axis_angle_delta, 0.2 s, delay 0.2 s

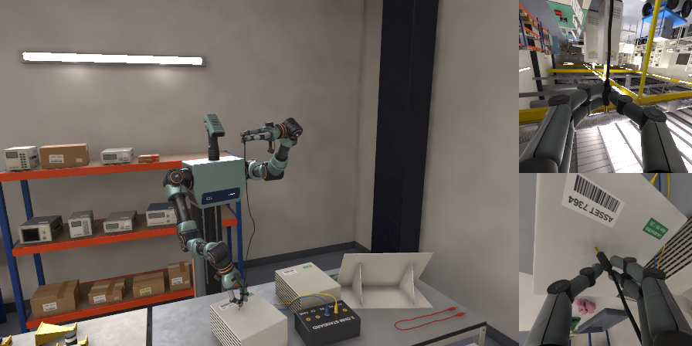R 608 -158 180, 15 33 -93, -51 84 21, 7, tips 0 -12 146, 12 14 147, -12 11 146. L 630 -125 847, 9 -99 -9, 100 9 0, 5, tips 0 13 144, 12 -10 146, -12 -10 146. Base. Camera 1623 -703 939, -83 53 -19, 54 84 -2

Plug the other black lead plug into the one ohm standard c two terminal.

right position: 0.0 0.0 0.0; gripper: 0.5; thumb: 0.0 -0.1 0.0; index: 0.0 -0.1 -0.1; middle: 0.0 -0.5 0.0
left position: 0.0 0.0 0.0; gripper: 0.0; thumb: 0.0 -2.2 -1.1; index: 0.0 1.9 -1.0; middle: 0.0 2.0 -1.0
